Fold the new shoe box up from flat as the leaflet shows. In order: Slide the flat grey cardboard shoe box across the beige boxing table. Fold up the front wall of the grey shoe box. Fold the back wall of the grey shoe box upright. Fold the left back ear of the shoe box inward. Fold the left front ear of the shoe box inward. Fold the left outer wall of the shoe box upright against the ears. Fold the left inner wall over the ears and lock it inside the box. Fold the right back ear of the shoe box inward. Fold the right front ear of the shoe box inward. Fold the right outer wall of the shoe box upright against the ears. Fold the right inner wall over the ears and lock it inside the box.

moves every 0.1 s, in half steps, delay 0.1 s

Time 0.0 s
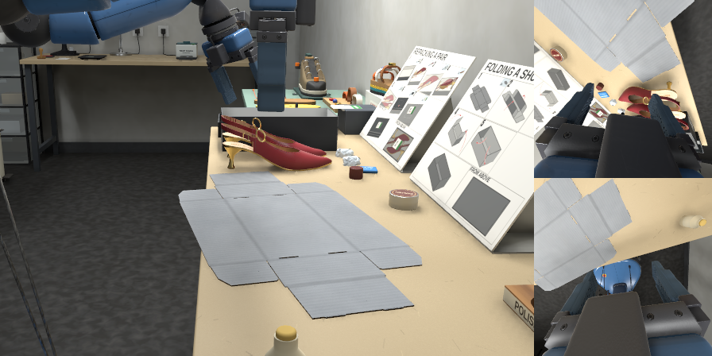C516 R501521424500600500496500400094e426488419 L492538552538592510427523564094e394500526

hold
B500498506
B500494520
B500489535
B500487539
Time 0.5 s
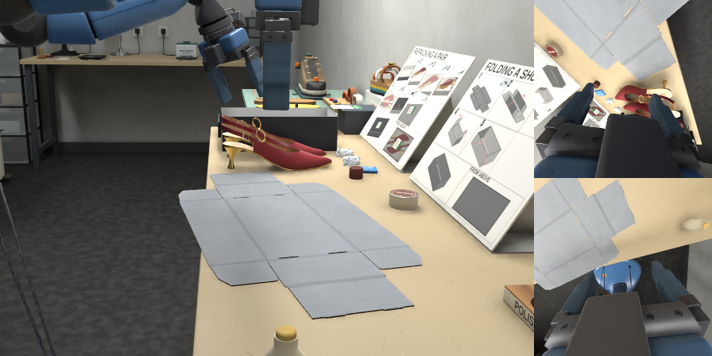C516 R503521428500600500500500400094e427488419 L488538556538592512424523561094e392500526

B500490530
B500495514
hold
hold
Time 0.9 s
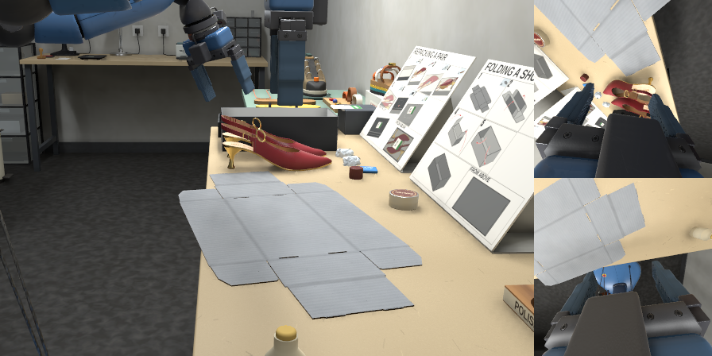C516 R506521434500600500507500400094e431487421 L481538561537592515420523555094e387500524

hold
hold
hold
L499498497
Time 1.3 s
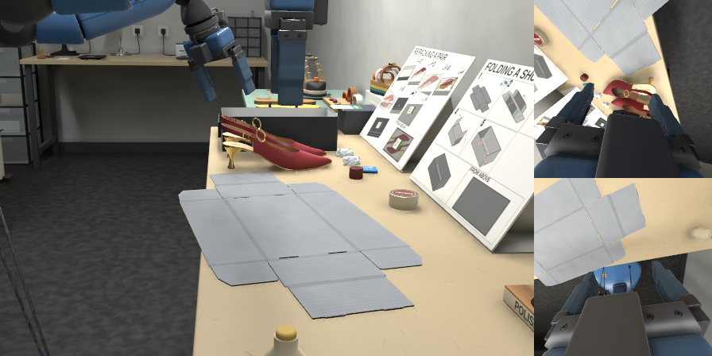C516 R506521435500600500507500400094e431488421 L482538562537592514420523555094e387500524

hold
hold
hold
R499500502
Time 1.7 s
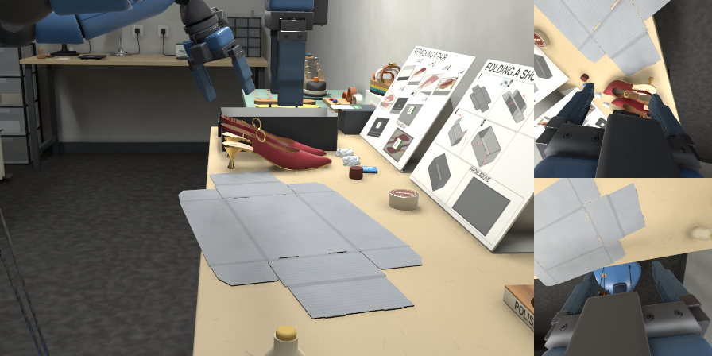C516 R506521434500600500507500400094e431487421 L482538561537592514420523555094e387500524

R500508500e500510500 L500510500e500510500
R500524500e500524500 L500524500e500524500
R498540499e500538500 L498538499e500536500
R500550500e498542499 L500548500e498542499
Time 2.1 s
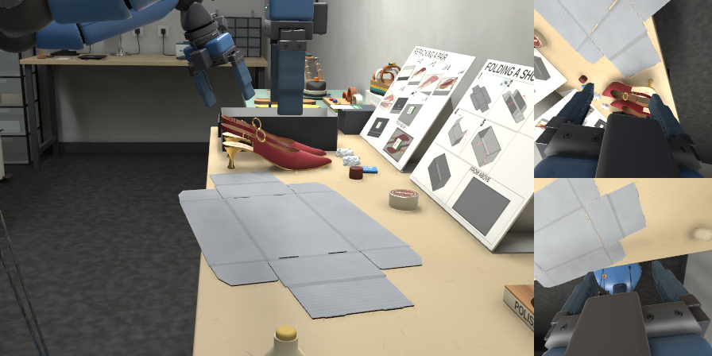C516 R506526435500600500507500400094e431492421 L481543561537592514420523555094e387505524

R500550500e498544499 L500550500e498542499
R500542500e500542500 L500542500e500542500
R500538500e500542500 L500540500e500542500
R500540500e500542500 L500542500e500542500
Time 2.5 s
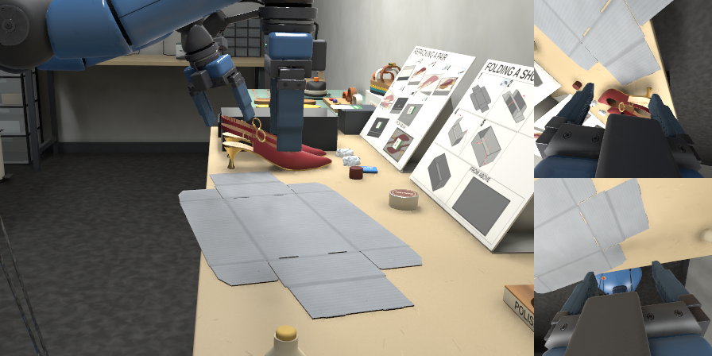C516 R506537435500600500507500400094e431502421 L482553561537592514420523555094e387514524

R498540499e500542500 L500540500e500542500
R498540499e500542500 L500538500e500542500
R500532500e502540501 L500530500e502542501
R500516500e504528500 L500516500e502530501
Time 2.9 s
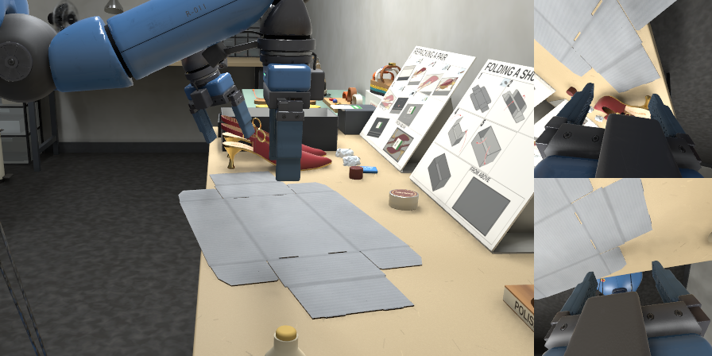C516 R506545435500600500507500400094e431511421 L482562561537592514420523555094e387523524

hold
hold
hold
hold
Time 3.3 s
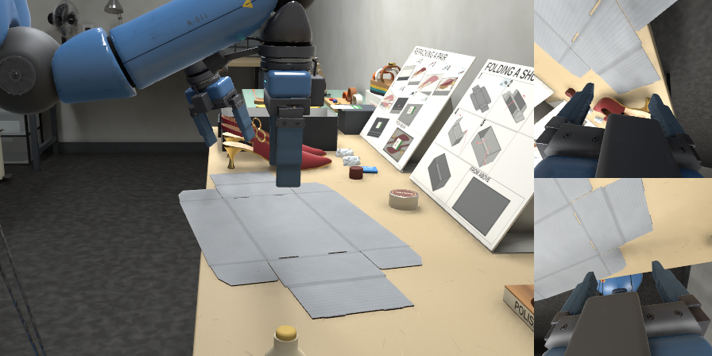C516 R506545435500600500507500400094e431512421 L482562561537592514420523555094e387525524

R502504501500498500460 L501502498498498499460
R506512506501482494460 L512500484492482493460
R511520509501464487460 L524502467487464486460
R514532513501450482500 L533514455481448477460
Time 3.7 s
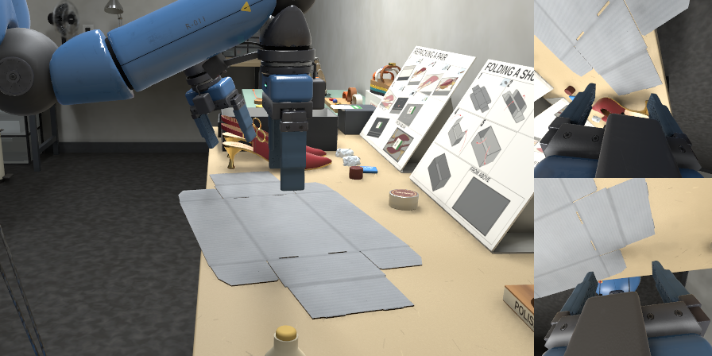C516 R507547435504600501516500401093e430512421 L484562559539591514416528546082e387525524

R517538515499438478460 L539528449473438471460
R520540517495434476460 L535544451467436469460
R522540518493434475460 L530554460464440470460
R520540517492434474460 L524552470472456477469
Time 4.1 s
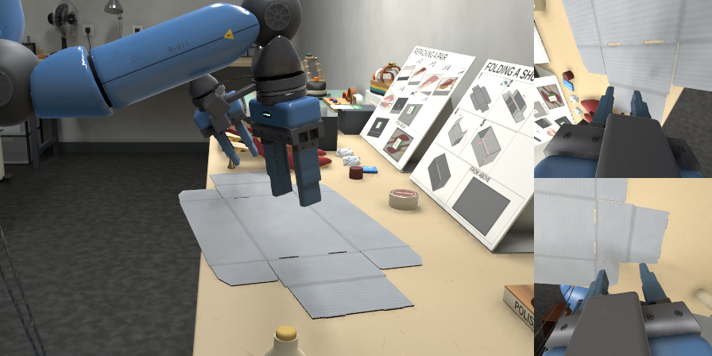C516 R511557439520598505563490423054e423516421 L492571547551584516416553492017e384525521

R520538517490434473460 L516540477483476485500
R519538518487434471460 L508522486492490493500
R519538518485436470500
R520540517482438471460
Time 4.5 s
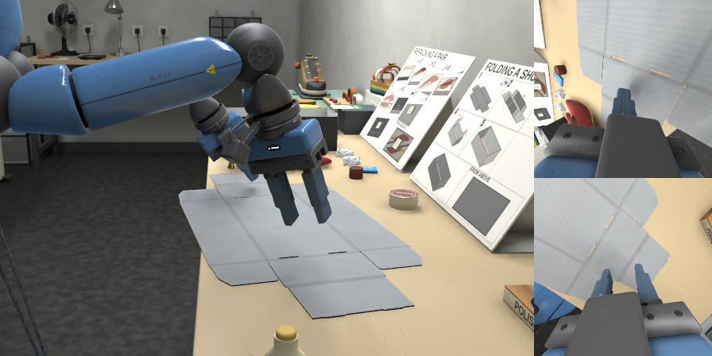C516 R516565443537592510588469463025e417519420 L495577544555582516421557478000e384525521

R519540516478440471500
R519538518476440470500 L500500500
R518536517476444470500
R515530514481460477500
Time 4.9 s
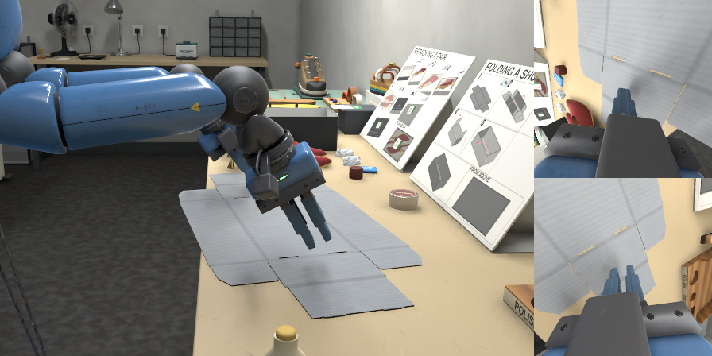C516 R520573446550586514586449505014e413520420 L495577544555582516421557478000e384525521

R511524509489476487500
R506512506494488494500
hold
R500500500
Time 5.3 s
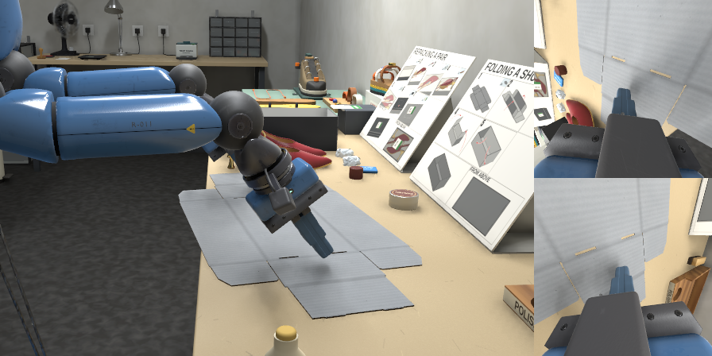C516 R522577448555582515579443523000e412521420 L495577544555582516421557478000e384525521

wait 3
R502510501 L500512500
R502520501 L500522500
R501522503 L499522502
R500516500 L500516500
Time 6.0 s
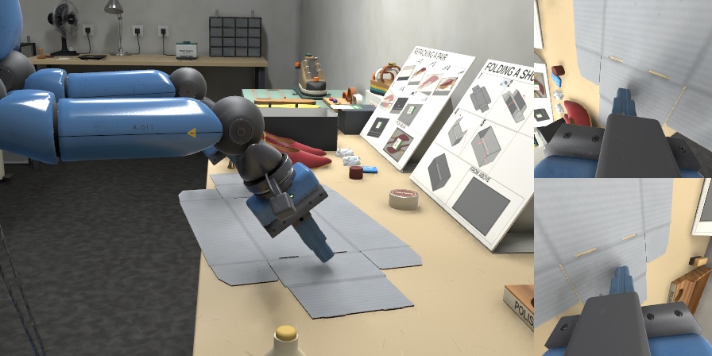C516 R522580448555582515579443523000e413520420 L495580544555582516421557478000e384525521

R500512500 L500512500
R500510500 L500510500
R500508500 L500508500
R497512498 L498512499
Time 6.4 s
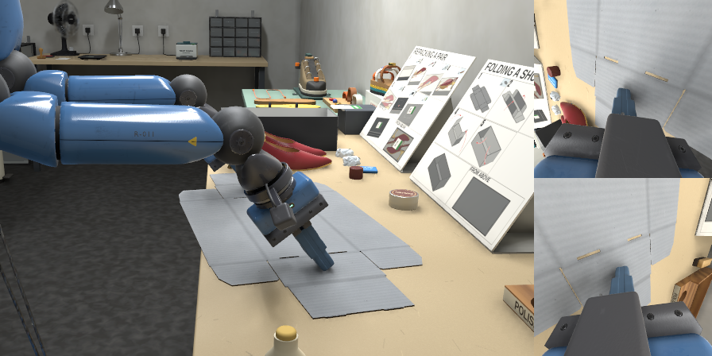C516 R522582448555582515579443522000e414520420 L495582544555582516421558478000e384525521

R488512493500502500500 L496512495
R477512484501504503500 L491510488499502502500
R459512471500506504500 L484510477498506503500
R443512460498510503500 L478512466498510503500
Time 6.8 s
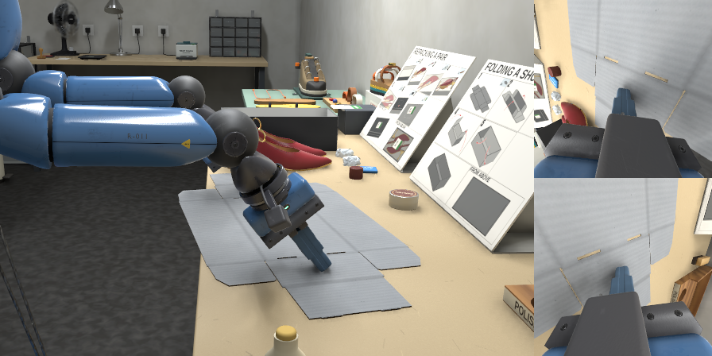C516 R520582447557581515578441521000e409522418 L494582543557581515422559479000e382525521

R437512454498512503500 L476512463498512503500
R438512455500512504500 L476512463498512503500
R440512456500512504500 L477512464499512502500
R439514458500512504500 L479512465499512502500
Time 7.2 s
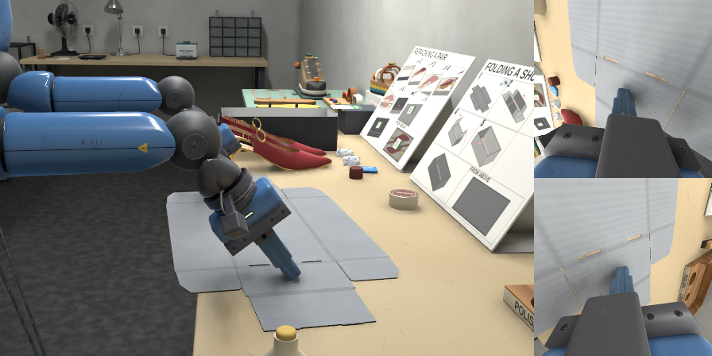C516 R507582438558581510580441514000e394525414 L489582536558581510420558486000e376526520

R439514458498512503500 L477512464498510503500
R437514457498512503500 L477512461498510503500
R436512456500512504500 L477512461500512504500
R438512459500512504500 L478512462500512504500
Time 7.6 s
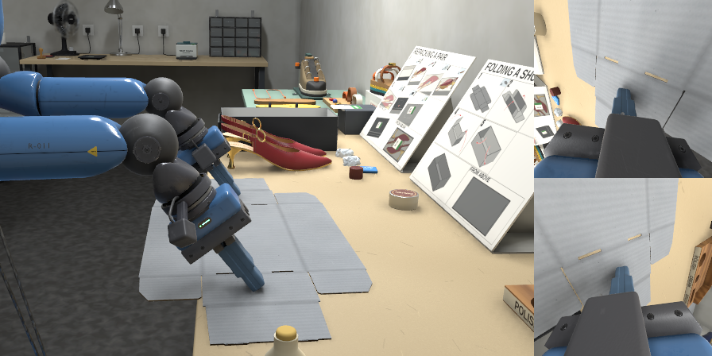C516 R495582429559581506580441508000e381525412 L485582529559581506419559493000e371525520

R452514467500510504500 L482512471498508503500
R468512479500506504500 L489510480498506503500
R482502487 L493500489
R488488497 L500488488
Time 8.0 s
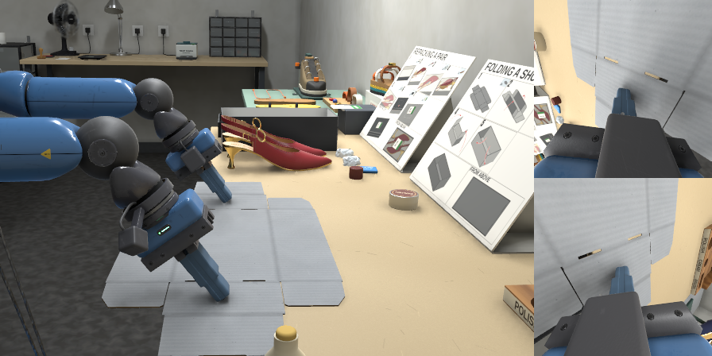C516 R487582424559581503581441503000e374525411 L482582524558581503419558497000e369525520

R467470518501502498500 L524476467497500512500
R438460535500500493500 L544470440499500522500
R419468543501500491500 L553470425499500525500
R414480545501500491500 L552476422499500522500
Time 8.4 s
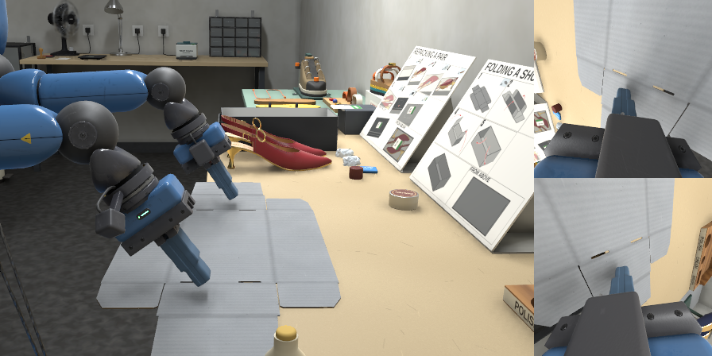C516 R477576428561580502579439503000e362523406 L488577514549587502413549497000e383525519

R410496543501500491500 L550486418499500522500
R411510541502500489500 L549496415499500522500
R415514539501498491500 L546504418498500520500
R419514536501498491500 L541508422499500518500
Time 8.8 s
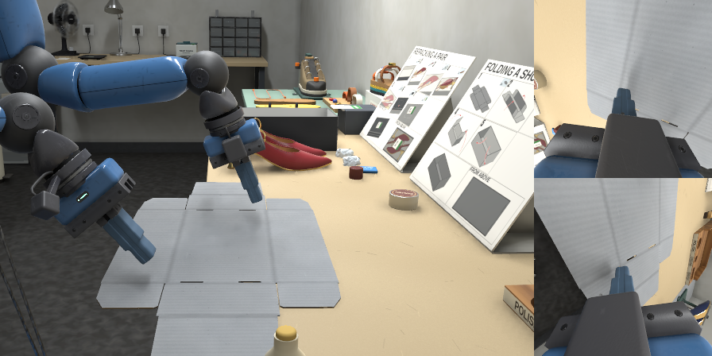C516 R457575438566575502575434503000e354517389 L499575496534594502406534496000e404521513

R424522535502500492500 L539510421499500518500
R428534532501500494500 L540510419499500518500
R451546525500500496500 L538510427498500515500
R482556511 L532508440497500512500
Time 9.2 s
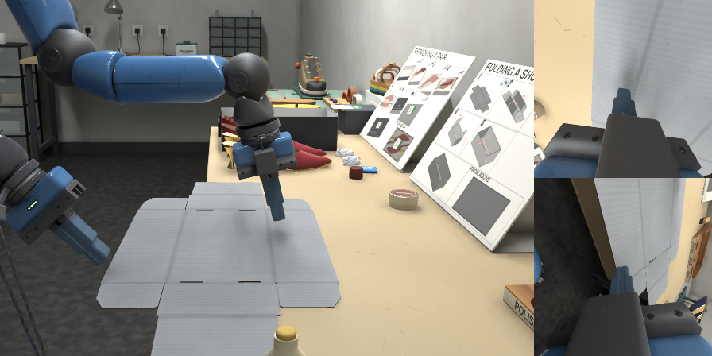C516 R441581444570571503571430503000e367516375 L508577479521598501402521496000e423511503

R498544503500500500500 L519504463499500509500
R499520502 L506500485
hold
L497500501
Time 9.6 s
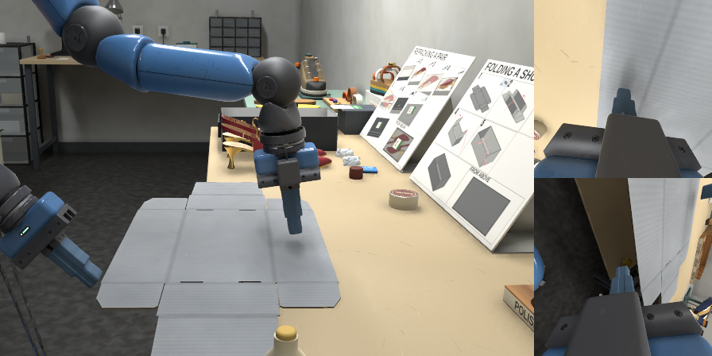C516 R440588445571571503570429503000e368517377 L512578472515599501401515496000e429506500

hold
R501512498 L498506499
R504530498 L497516498
R514536499 L496520500
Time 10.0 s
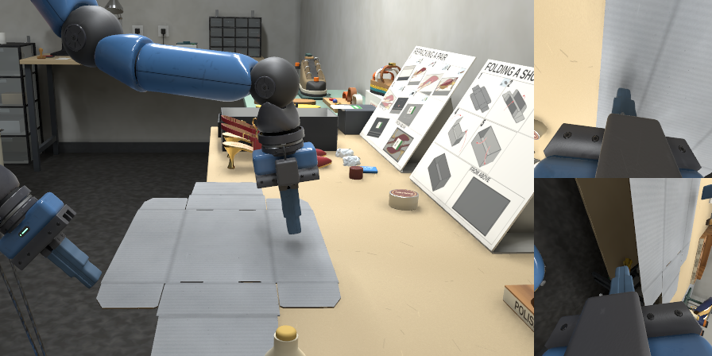C516 R440589445571571503571429503000e368517377 L512579472516599501401516496000e429506500

R528528500 L497516501
R536516502 L500512500
R538506502 L500512500
R530486501 L500510500
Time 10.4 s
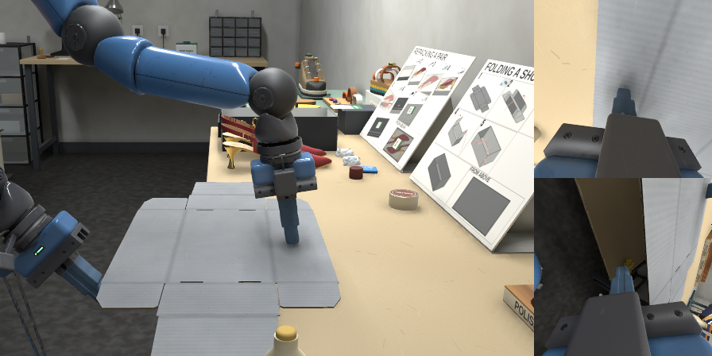C516 R447596445571571503571429503000e365519385 L511583472516599501401516496000e430505499

R512466500 L500512500
R505442499
R512422500
R522410501
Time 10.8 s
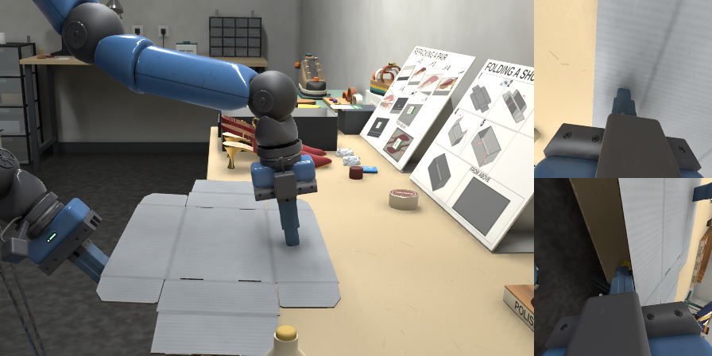C516 R450586445571571503571429503000e362518384 L511583472516599501401516496000e430505499

R531406502
R541406501
R550410501
R559416502
